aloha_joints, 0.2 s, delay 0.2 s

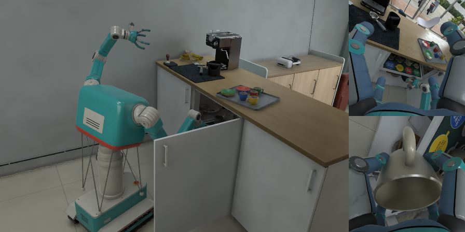R joints 37 8 12 108 7 -97 36, 586 -301 584, 56 4 -83, 69 -58 44, 71, tips 0 -41 123, 41 0 123, 0 43 123, -42 0 123. L joints 116 68 -28 108 -103 82 30, 491 163 1179, 84 -48 -24, 10 -31 95, 120, tips 0 67 123, 66 0 123, 0 -66 123, -67 0 123. Torso joints 157. Base. Camera -989 -1386 1618, 68 59 -43, 66 -75 3
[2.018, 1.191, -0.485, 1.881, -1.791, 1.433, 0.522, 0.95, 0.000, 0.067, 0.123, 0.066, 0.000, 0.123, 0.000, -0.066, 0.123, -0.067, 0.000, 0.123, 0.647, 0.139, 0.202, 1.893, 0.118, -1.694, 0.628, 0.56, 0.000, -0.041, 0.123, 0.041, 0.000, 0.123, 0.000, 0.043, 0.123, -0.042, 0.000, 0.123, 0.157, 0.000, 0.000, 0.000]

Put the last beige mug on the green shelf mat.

[2.019, 1.192, -0.485, 1.881, -1.791, 1.434, 0.522, 0.95, 0.000, 0.067, 0.123, 0.067, 0.000, 0.123, 0.000, -0.067, 0.123, -0.066, 0.000, 0.123, 0.539, 0.082, 0.271, 1.951, 0.061, -1.625, 0.639, 0.44, 0.000, -0.029, 0.120, 0.020, 0.003, 0.118, 0.001, 0.021, 0.119, -0.022, 0.003, 0.119, 0.158, 0.000, 0.000, 0.000]
